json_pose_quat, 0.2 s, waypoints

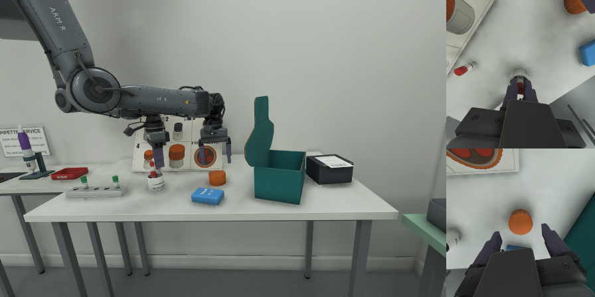R 473 -155 91, 1 0 -100, 87 -49 1, 86. L 288 -55 96, -1 0 -100, -5 -100 0, 16. Base. Camera 118 -811 330, 49 83 -25, 85 -52 -6
{"right": {"position": [0.473, -0.155, 0.091], "rotation": [0.002, 0.864, 0.504, 0.002], "gripper": 0.086}, "left": {"position": [0.288, -0.055, 0.096], "rotation": [0.001, 1.000, -0.025, -0.003], "gripper": 0.016}, "base": [0.000, 0.000, 0.000]}

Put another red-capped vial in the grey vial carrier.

{"left": {"position": [0.288, -0.055, 0.078], "rotation": [0.002, 1.000, -0.026, -0.003], "gripper": 0.011}}
